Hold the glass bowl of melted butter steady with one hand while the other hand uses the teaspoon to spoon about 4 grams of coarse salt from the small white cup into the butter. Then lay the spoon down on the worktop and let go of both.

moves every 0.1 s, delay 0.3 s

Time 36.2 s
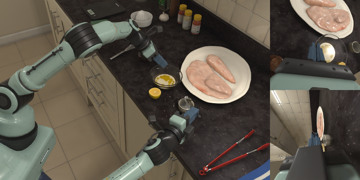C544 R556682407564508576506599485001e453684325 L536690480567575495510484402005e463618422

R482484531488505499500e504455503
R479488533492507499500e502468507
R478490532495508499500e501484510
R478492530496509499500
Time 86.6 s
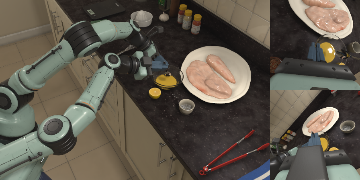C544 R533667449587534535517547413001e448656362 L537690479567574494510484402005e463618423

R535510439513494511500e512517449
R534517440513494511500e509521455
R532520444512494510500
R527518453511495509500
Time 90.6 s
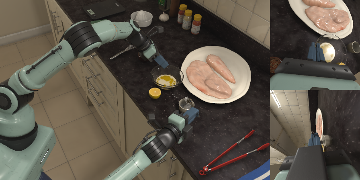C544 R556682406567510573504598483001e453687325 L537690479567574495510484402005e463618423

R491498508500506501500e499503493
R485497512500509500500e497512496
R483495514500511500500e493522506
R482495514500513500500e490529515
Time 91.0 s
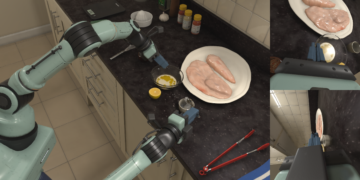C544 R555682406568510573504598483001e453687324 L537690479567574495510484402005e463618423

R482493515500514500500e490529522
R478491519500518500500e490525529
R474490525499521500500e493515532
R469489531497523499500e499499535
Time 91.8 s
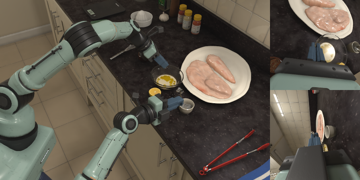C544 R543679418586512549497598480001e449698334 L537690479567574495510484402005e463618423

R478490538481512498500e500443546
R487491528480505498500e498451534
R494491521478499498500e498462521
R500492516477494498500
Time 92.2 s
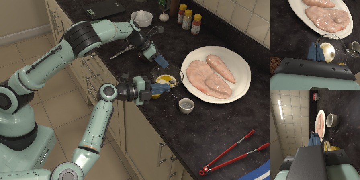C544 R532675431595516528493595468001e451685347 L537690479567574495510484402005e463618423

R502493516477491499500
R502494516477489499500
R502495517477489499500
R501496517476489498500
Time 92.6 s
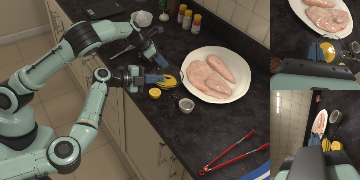C544 R529672439596519521494585448001e451671356 L537690479567574495510484402005e463617423

R501496518476489498500
R501497518477489498500
R501497517479490499500
R502497513483491500500
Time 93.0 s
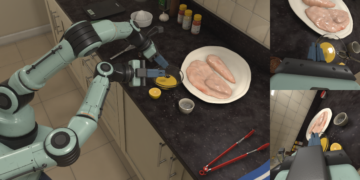C544 R530671445594524526502569428001e450665359 L537690479567574495510484402005e463617423

R502496509488493501500
R503492499496498502500
R503488489503503503500
R502484477510509504500e505497487
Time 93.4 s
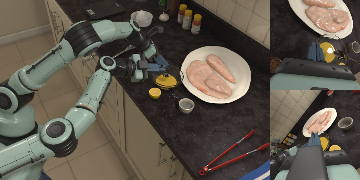C544 R530670450591529530512550414001e448660364 L537690479567574495510484402005e463617423

R502484469515513505500e508499481
R502488462518516505500e510503476
R503494457519516505500e512506472 L501500500500500501525
R505501453520517505500e512509469
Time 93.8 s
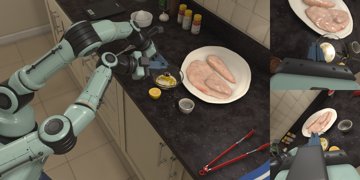C544 R531667448590532529510549414001e448657363 L537690479567574495510484402005e463617423

R506506450520517505500e512513467 L500500500500500501530
R506508445519516505500e512515463 L499495500
R506509439518516505500e511517457 L498488500500500500510
R509511431517515505500e510518450 L498478498
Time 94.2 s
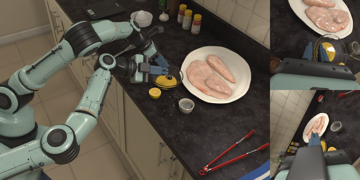C544 R532664435592532520493565425001e451659355 L537690479566575494510484402031e463618423

R510512426517515504500e508519446 L499471494501501499516
R510513424516514504500e505520445 L503471482502504499500
R509512426516514504500e502520448 L509477468503508498515
R508511438513511503500e499517457 L517485452504512498500
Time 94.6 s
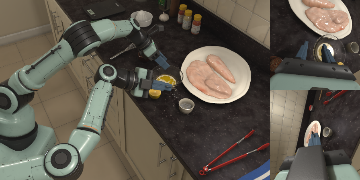C544 R534667417593534511478578442001e455664342 L537688479566575495510484402047e462616422

R506508453510509502500e498513469 L521491442504514497505
R504505472 L523496436505515497500
R502502486503503501500 L523500434505515497504e498498471
L523505434505516497500e500501471
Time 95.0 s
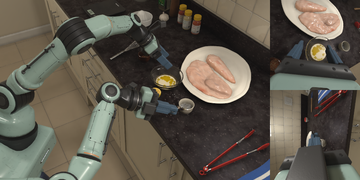C544 R536671394593537503467586461001e456670325 L539680471567574492503487401078e459612418

R500500499 L522510434505516497503e502504472
L521513435505516497500e503506475
L520514438505515497500e503507477
L517513447504513497500e504507481
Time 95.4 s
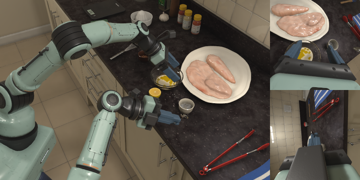C544 R537672387593538501465587467001e455672321 L546679451568572485487492401087e458610409

L513510459503510498500
L507507475
hold
hold
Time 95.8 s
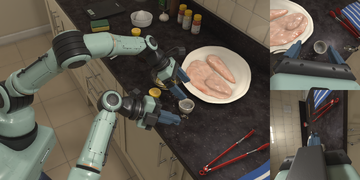C544 R537672387592538501464587467001e455672321 L552683431567571478470498405090e459612402

L500500499
hold
hold
L501506500500500500497
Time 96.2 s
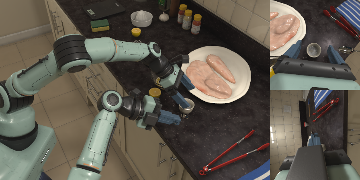C544 R537672387593538501464587467001e455672321 L554685425566571475465500406090e459613399

L501512499500500500493
L502521498
L504527498500500500490
L505530498
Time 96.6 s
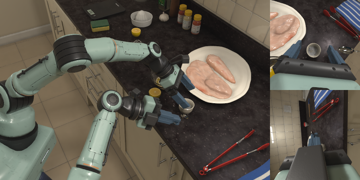C544 R537672387593538501464587467001e455672321 L554685425566571475465500406090e459613399

L505528498
L504523498e509514498
L503516499
hold
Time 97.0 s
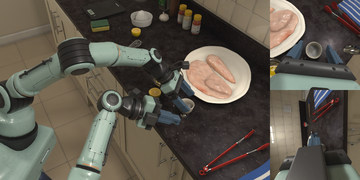C544 R537672387593538501464587467001e455672321 L555692424566571475465500406080e462617400

hold
L500501500
hold
hold
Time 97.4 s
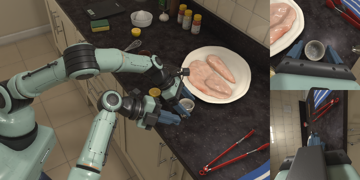C544 R537672387592538501464587467001e455672321 L556699424566571475465500406080e465621399

hold
L500500500500500500468
hold
hold
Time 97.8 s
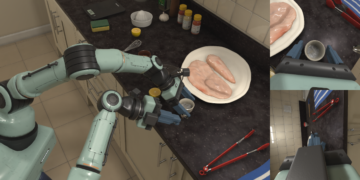C544 R537672387593538501464587467001e455672321 L556699424566571475465500406080e465621399

hold
hold
hold
hold
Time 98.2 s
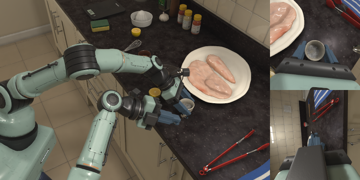C544 R537672387593538501464587467001e455672321 L556699424566571475465500406059e465621399

L500495500498499500500
L500490500495499501500
L500481500489498502500
L500476500484497502500
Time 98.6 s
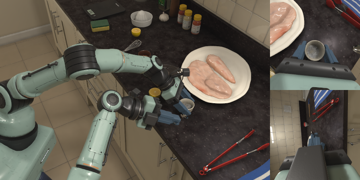C544 R537672387593538501464587467001e455672321 L556699424566571475465500406059e465621399

L500474500479496503500
L499475500477495503500
L500476499475495503500e500498521
L500477500475495503500
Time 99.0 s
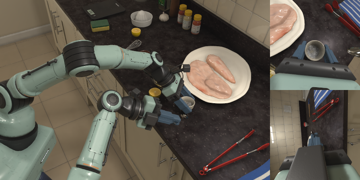C544 R537672387593538501464587467001e455672321 L556694424566569470467491406059e464619402

L500478500475495503500
L500478500475495503500
L500479501475495502500
L500482500474496502500
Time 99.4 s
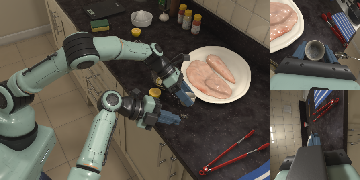C544 R537672387593538501464587467001e455672321 L556687424565562457473466410059e464618409

L500485500474496501500
L500488500474495500500
L500490501474495500500e504507514
L500491501475495500500e504508513
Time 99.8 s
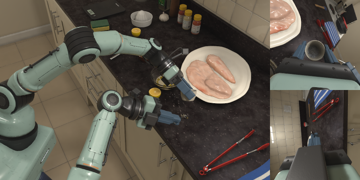C544 R537672387593538501464587467001e455672321 L556680424566551445479442421059e463618416

L500491501475495500500e504509512
L500492501475495500500
L500492502474495500500
L500491502475496500500
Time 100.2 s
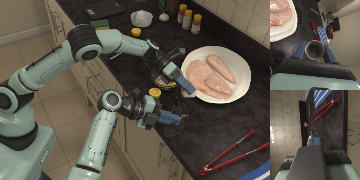C544 R537672387593538501464587467001e455672321 L556677424569534436483422440059e465619421

L500493502480497500500
L500495501487497500500
hold
L500499500498499500500
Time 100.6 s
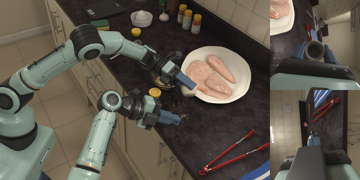C544 R537672387593538501464587467001e455672321 L556674424572516433486408463059e465622425

L500501499505501500500
L500504499512503500500
L500506498518504500500
L500507498522505500500e499494488
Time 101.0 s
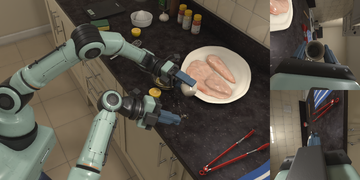C544 R537672387593538501464587467001e455672321 L556673425574508433487405473059e465623427

L500508499524505500500e499493485
L500509499525505500500
L500509499526505500500
L500509499526505500500
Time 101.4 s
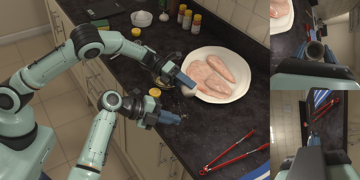C544 R537672387593538501464587467001e455672321 L556674424572519433486410459059e465622425

L499509500526505499500
L499510500526504499500
L500514499525504499500
L500517499525504498500e499498478
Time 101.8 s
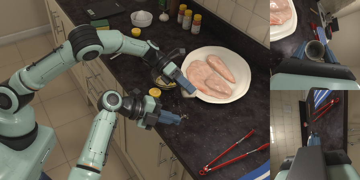C544 R537672387593538501464587467001e455672321 L556677424568537437482424437059e465619420

L500520498525505498500
L499522498525505497500
L499522498526505497500
L499523498526505497500
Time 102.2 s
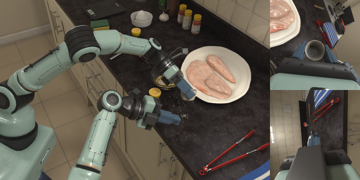C544 R537672387593538501464587467001e455672321 L556681424566552446478445420059e463617415

L500522499525505497500
L500522499524505497500
L500522499521504498500e502506477
L500521499517503498500e502507480
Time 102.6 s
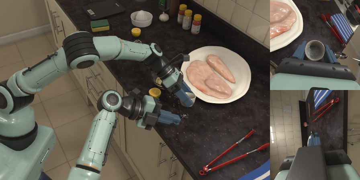C544 R537672387593538501464587467001e455672321 L556688423565563459472470409059e463617408

L500518499512502498500e503507485
L500514500508502499523
L499508500504501499500
hold
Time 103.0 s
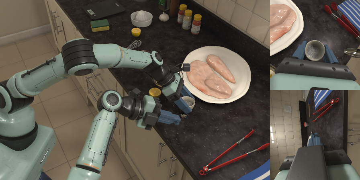C544 R537672387593538501464587467001e455672321 L556695423566570472467493406059e464619401

hold
hold
hold
hold
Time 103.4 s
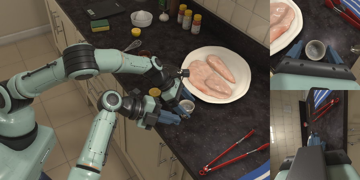C544 R537672387593538501464587467001e455672321 L556699423566571475465500406082e464620399

L500494501
L499486501500500500497
L498473502
L495464506500499500492
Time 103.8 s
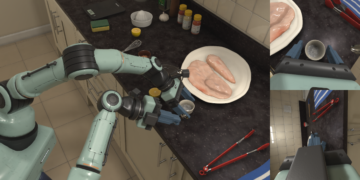C544 R537672387593538501464587467001e455672321 L556699422566571475465500406082e464620399

L491461517499496501500e485481505
L487464532498493502491e487483509
L483471547496489502500e490486515
L481477559495486503492e493489521
